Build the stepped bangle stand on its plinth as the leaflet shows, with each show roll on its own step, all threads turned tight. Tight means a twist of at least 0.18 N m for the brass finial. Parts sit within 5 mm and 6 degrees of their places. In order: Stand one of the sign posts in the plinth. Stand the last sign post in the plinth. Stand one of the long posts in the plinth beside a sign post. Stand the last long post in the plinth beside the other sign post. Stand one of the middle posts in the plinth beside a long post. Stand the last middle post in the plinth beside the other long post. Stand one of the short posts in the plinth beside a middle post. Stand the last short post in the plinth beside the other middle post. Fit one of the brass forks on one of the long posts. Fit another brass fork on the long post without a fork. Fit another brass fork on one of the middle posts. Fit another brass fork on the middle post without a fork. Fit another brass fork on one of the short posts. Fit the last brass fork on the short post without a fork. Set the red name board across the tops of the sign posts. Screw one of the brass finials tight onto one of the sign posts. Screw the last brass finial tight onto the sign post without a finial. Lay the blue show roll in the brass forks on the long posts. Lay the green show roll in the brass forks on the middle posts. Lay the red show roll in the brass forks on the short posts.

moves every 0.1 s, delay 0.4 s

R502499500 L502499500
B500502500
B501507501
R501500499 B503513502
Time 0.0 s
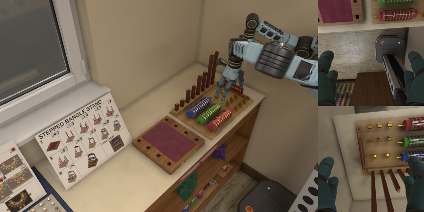C541 R620715597500600500425500433112t519434631i519566631m481566631r481434631e689685573 L577696499500600500575500566112t519566631i519434631m481434631r481566631e584612428

B505520504
B506527505
B507533505
B508539506
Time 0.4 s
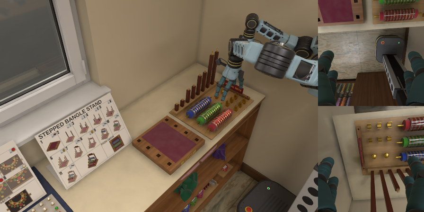C541 R619715596500600500425500433112t519434631i519566631m481566631r481434631e688685573 L576696498500600500575500567112t519566631i519434631m481434631r481566631e583612427

L500500497 B509544507
B510548508
B511552509
B511556509
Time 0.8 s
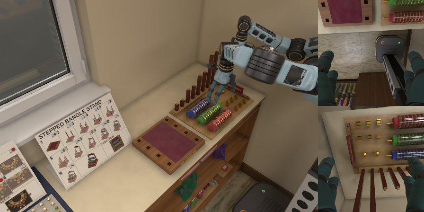C541 R606715589500600500426500432112t519434631i519566631m481566631r481434631e677685567 L564696490500600500574500568112t519566631i519434631m481434631r481566631e574612421

B512558510
B512560510
B513561510
B513561510
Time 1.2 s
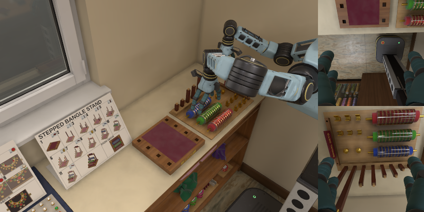C541 R584715576500600500428500430112t519434631i519566631m481566631r481434631e656685556 L545696476500600500572500570112t519566631i519434631m481434631r481566631e557612407

B513561510
B512560510
B512557510
B511554509
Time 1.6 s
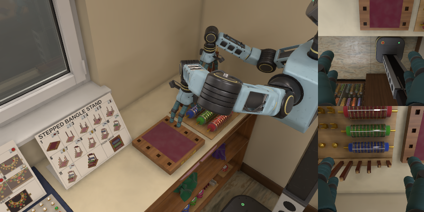C541 R558715558500600500430500428112t519434631i519566631m481566631r481434631e632685542 L522696458500600500570500572112t519566631i519434631m481434631r481566631e537612390

B510551508
B510547507
B509542507
B508536506
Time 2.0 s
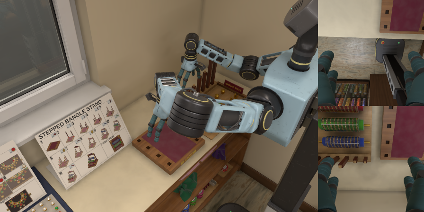C541 R533715541500600500432500426112t519434631i519566631m481566631r481434631e607685527 L500696439500600500568500574112t519566631i519434631m481434631r481566631e517612372

B506531505
B505525504
B504518503
B502511502
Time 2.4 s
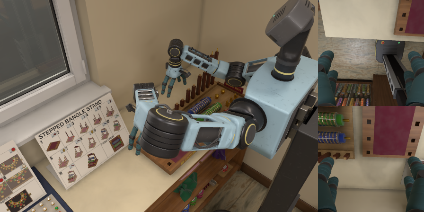C541 R515715527500600500434500425112t519434631i519566631m481566631r481434631e588685514 L484696425500600500566500575112t519566631i519434631m481434631r481566631e501612357

hold
hold
hold
hold
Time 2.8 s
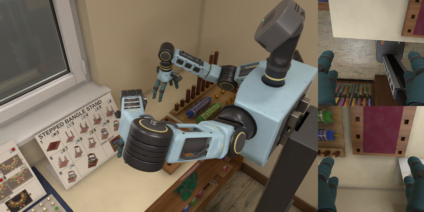C541 R506715520500600500435500424112t519434631i519566631m481566631r481434631e578685507 L476696417500600500565500576112t519566631i519434631m481434631r481566631e493612349

hold
hold
hold
hold
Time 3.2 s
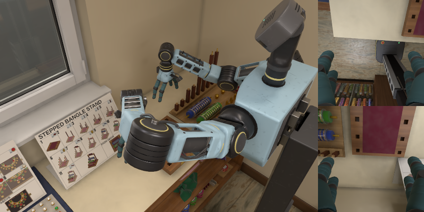C541 R506715521500600500435500424112t519434631i519566631m481566631r481434631e577685506 L477696418500600500565500576112t519566631i519434631m481434631r481566631e492612348

hold
hold
hold
hold
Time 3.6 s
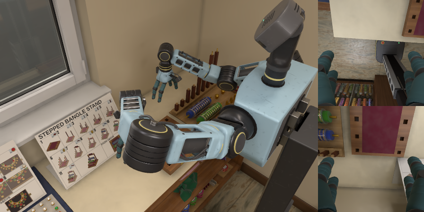C541 R505715520500600500435500424112t519434631i519566631m481566631r481434631e577685506 L476696417500600500565500576112t519566631i519434631m481434631r481566631e492612348

hold
R502501500 L502501500
R502506500e499506500 L502506500e499506502
R502514500e499513500 L502513500e499514502
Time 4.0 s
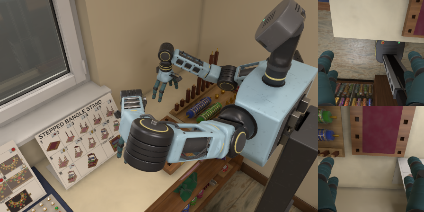C541 R506715520500600500435500424112t519434631i519566631m481566631r481434631e577685506 L476696417500600500565500576112t519566631i519434631m481434631r481566631e492612348

R502522500e499521500 L502521500e499522501
R502529500e500525500 L502528500e498526502
R502530500e500527500 L501530500e498527503
R502530500e500527500 L502530500e498527503
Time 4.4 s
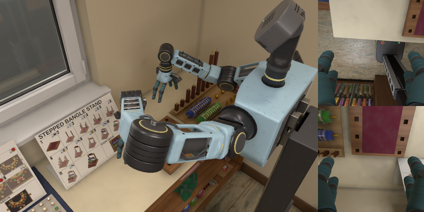C541 R506716520500600500435500424112t519434631i519566631m481566631r481434631e577686506 L476698417500600500565500576112t519566631i519434631m481434631r481566631e492613348

R501527500e499526500 L502528500e499527502
R502526501e499526500 L502526500e499527501
R502525501e499525500 L502525500e499527501
R502525500e499525500 L502524500e499526501
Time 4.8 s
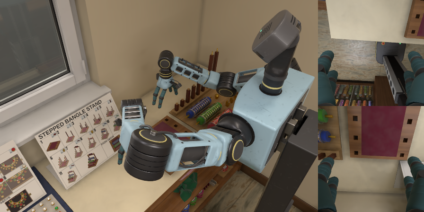C541 R506726520500600500435500424112t519434631i519566631m481566631r481434631e577694506 L476707417500600500565500576112t519566631i519434631m481434631r481566631e492621348

R501525500e499525500 L502525500e499525502
R501526500e499525500 L502526500e499526502
R501525500e499525500 L502525500e500526501
R502524500e499525500 L502524500e500526501
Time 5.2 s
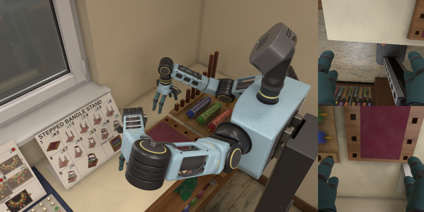C541 R506735520500600500435500424112t519434631i519566631m481566631r481434631e577703506 L476716417500600500565500576112t519566631i519434631m481434631r481566631e492630348

R502519500e498524501 L502519500e501525500
R502513500e498516500 L501512499e501518500
hold
L501501500
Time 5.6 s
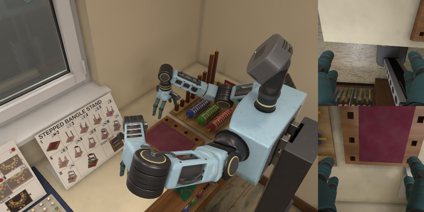C541 R506744520500600500435500424112t519434631i519566631m481566631r481434631e577712506 L476725417500600500565500576112t519566631i519434631m481434631r481566631e492639349

hold
R502500500 L502500500
hold
hold
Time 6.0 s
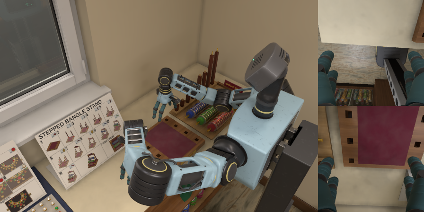C541 R506748520500600500435500424112t519434631i519566631m481566631r481434631e577718506 L476729417500600500565500576112t519566631i519434631m481434631r481566631e493645348

hold
R501500504502500501500
R500501515507501502500
R499502531513501504500
R498501550521501507500
R498498568530500509500e518494525
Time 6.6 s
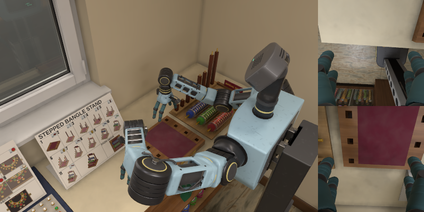C541 R506748520500600500435500424112t519434631i519566631m481566631r481434631e577718506 L476729417500600500565500576112t519566631i519434631m481434631r481566631e492645348

R499492585538497511500e525492532
R503484599546493511500e531490536
R507474607552488509500e538487538
R511464608557481505500e545483539
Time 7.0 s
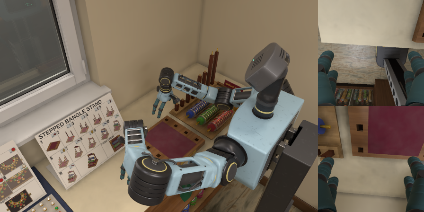C541 R505749532496599517434510426112t519434631i519566631m481566631r481434631e579718509 L476729417500600500565500576112t519566631i519434631m481434631r481566631e492645348

R516458602560474500500e553479539
R521458589560466493500e561476537
R525469569555459486500e567473532
R525484546546455481500e566473525
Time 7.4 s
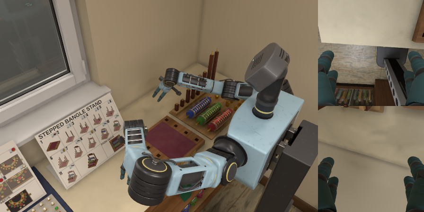C541 R505743566483576563437541434112t519434631i519566631m481566631r481434631e588714520 L476729417500600500565500576112t519566631i519434631m481434631r481566631e492646348

R521495523536452480500e561473517
R513490506530450480500e552473511
R505471493531449479500e541471508
R502449486535449476500
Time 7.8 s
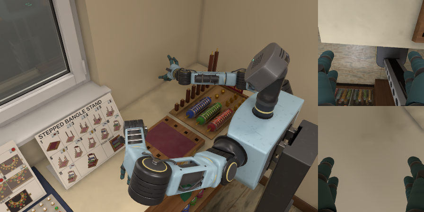C541 R511729596457527586466584457112t519434631i519566631m481566631r481434631e607707532 L476729418500600500565500576112t519566631i519434631m481434631r481566631e492646348

R506437483540451473500
R518439485543455469500e522468503
R534450490542461464500e522472500
R552464499539468460500e521475499
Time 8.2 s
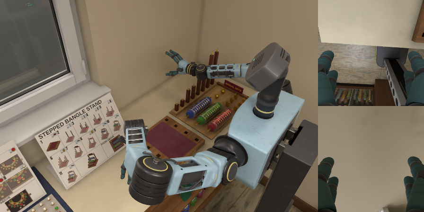C541 R513723598420514558506599485112t519434631i519566631m481566631r481434631e625697537 L477729418500600500565500576112t519566631i519434631m481434631r481566631e492646348

R567475510534476458500
R579482518529483457500
R587486523524489457500
R591487524518494459500
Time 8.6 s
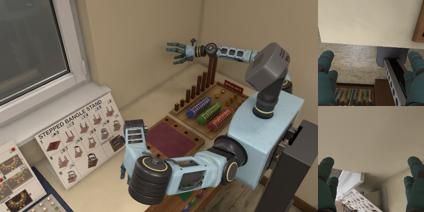C541 R519704593407528523535584541112t519434631i519566631m481566631r481434631e633686538 L476729418500600500565500576112t519566631i519434631m481434631r481566631e492645348

R591486522513498462500
R587486518509501466500
R578486513506503471500
R567487509504504476500
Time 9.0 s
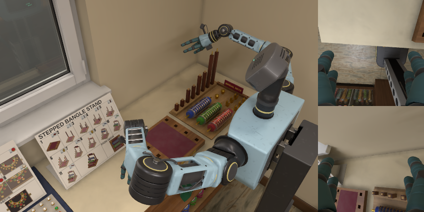C541 R545699598426563521556541572112t519434631i519566631m481566631r481434631e642678536 L477729418500600500565500576112t519566631i519434631m481434631r481566631e492646348

R553489505502504482500
R538492502501504487500
R522495500500503492500
hold
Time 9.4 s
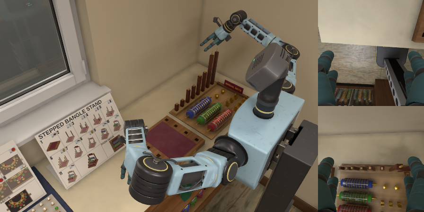C541 R574696604453583529566511574112t519434631i519566631m481566631r481434631e647675534 L477729418500600500565500576112t519566631i519434631m481434631r481566631e492646348

R504498499
hold
hold
hold
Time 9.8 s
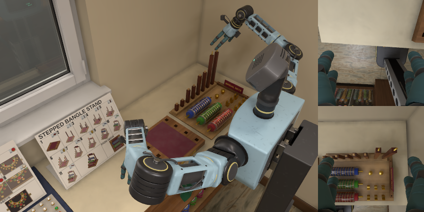C541 R586694605466589532570501572112t519434631i519566631m481566631r481434631e650674533 L477729418500600500565500576112t519566631i519434631m481434631r481566631e492646348

hold
hold
R500499497
R500498497
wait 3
